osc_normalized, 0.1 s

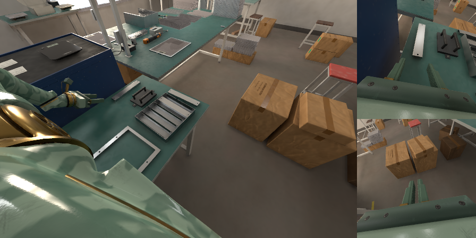R 526 -336 229, 80 -13 -58, -16 -99 0, 9. L 325 725 75, 82 2 -57, 3 -100 0, 56. Base. Head 35 52. Camera 143 43 574, 51 35 -79, 57 -82 0

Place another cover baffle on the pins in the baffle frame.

[0.000, 0.000, 0.000, 0.000, 0.000, 0.000, 0.83, 0.000, 0.000, 0.000, 0.000, 0.000, 0.000, -0.02, 0.054, -0.001, 0.003, 0.000, 0.000]
